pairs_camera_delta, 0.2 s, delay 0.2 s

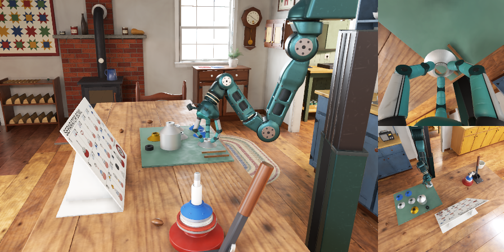R 76 51 1248, -1 95 31, 90 -13 41, 32, tips 0 -24 151, 21 12 151, -21 12 151. Base. Camera 525, 0 -95 -31

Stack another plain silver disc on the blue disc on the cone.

position x=-12 y=+9 z=-103 rotation rx=-0.1 ry=-15.9 rz=-5.1 grip=-15 thumb thumb_x=+0 thumb_y=+6 thumb_z=-2 index index_x=-9 index_y=-5 index_z=-4 middle middle_x=+9 middle_y=-5 middle_z=-4 | base forward=+0 left=+0 turn_left=+0.0
